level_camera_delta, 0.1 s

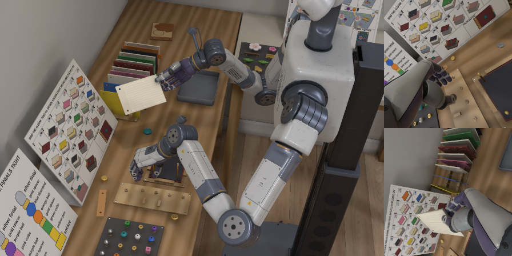R -57 1100 1492, -80 25 -54, -26 68 69, 0, tips 16 41 123, 19 56 125, 4 54 124, -13 51 121, -28 53 109. L -70 1229 1170, 0 100 0, 99 0 -17, 31, tips 15 -24 125, 21 -70 126, 4 -70 126, -12 -70 122, -28 -72 110. Base. Camera 1325, 4 66 75, 100 -6 0

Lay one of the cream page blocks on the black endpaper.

R508507482479478486500t501520491i500486494m500496497r501498499l500500500 L500500500500500500499t500500500i500501500m500500500r500500500l500500500 B500500500
